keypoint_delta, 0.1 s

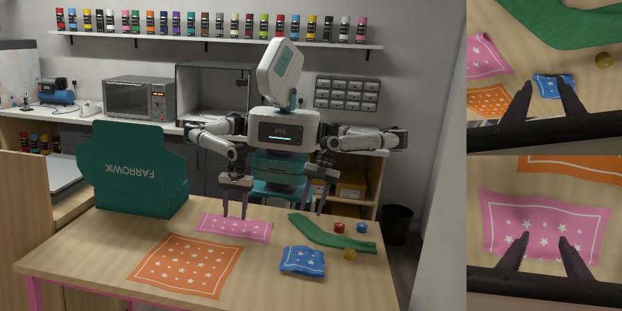R 32 690 1333, 0 100 0, -97 0 26, 61. L 307 615 1246, -27 88 -39, 92 12 -37, 50. Base. Camera 747, 1 32 95, 100 -4 0

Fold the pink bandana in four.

R500515499496500501505500500 L500500500
